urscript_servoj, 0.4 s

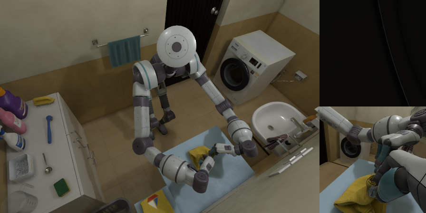R joints 86 24 -38 75 104 -100 -43, 732 -61 922, -43 20 -88, -4 97 24, 0, tips 22 55 152, 24 76 155, 9 56 78. L joints 86 22 -38 77 104 -103 -75, 731 35 922, -13 -29 -95, 54 78 -31, 0, tips 18 -46 154, 32 -61 155, 6 -64 155. Torso joints 384. Base. Camera 864 -553 2055, -48 32 -82, 48 88 6
servoj([1.4957, 0.4186, -0.6566, 1.3049, 1.8194, -1.7476, -0.7483]) # right
rq_move(255) # right
set_thumb([0.022, 0.055, 0.152]) # right
set_index([0.024, 0.076, 0.155]) # right
set_middle([0.009, 0.056, 0.078]) # right
servoj([1.5032, 0.3799, -0.6624, 1.3448, 1.8237, -1.8030, -1.3123]) # left
rq_move(255) # left
set_thumb([0.018, -0.046, 0.154]) # left
set_index([0.032, -0.061, 0.155]) # left
set_middle([0.006, -0.064, 0.155]) # left
set_torso([0.384])
set_base([0.000, 0.000, 0.0000])

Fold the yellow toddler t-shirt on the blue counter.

servoj([1.5123, 0.3734, -0.6761, 1.1516, 1.8089, -1.7768, -0.8160]) # right
set_thumb([0.024, 0.078, 0.142]) # right
set_index([0.028, 0.049, 0.144]) # right
servoj([1.5169, 0.3418, -0.6803, 1.2140, 1.7991, -1.8163, -1.3941]) # left
set_thumb([0.024, -0.077, 0.141]) # left
set_index([0.028, -0.043, 0.147]) # left
set_middle([0.007, -0.054, 0.150]) # left
